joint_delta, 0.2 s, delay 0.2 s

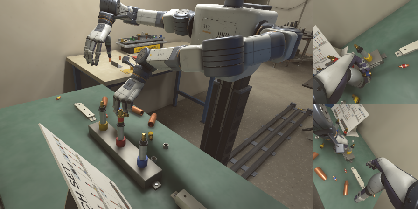R joints 71 82 -59 124 87 -65 12, 465 -302 231, 0 0 -100, 86 50 0, 96, tips 15 -12 123, 21 106 124, 4 106 125, -13 107 122, -28 104 102. L joints 90 1 -107 99 51 -84 116, 499 -98 80, 2 -6 -100, -98 -18 -1, 13, tips 15 -31 124, 24 -58 126, 6 -60 125, -10 -41 57, -22 -41 51. Torso joints 692. Base. Camera 879 488 502, -60 -64 -48, -75 66 7

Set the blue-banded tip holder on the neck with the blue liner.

R496499504501499499501500t500500500i500500500m500500500r500500500l500500500 L609500499502598453215487t501484495i498509497m500507497r499499499l500500500 B500500500
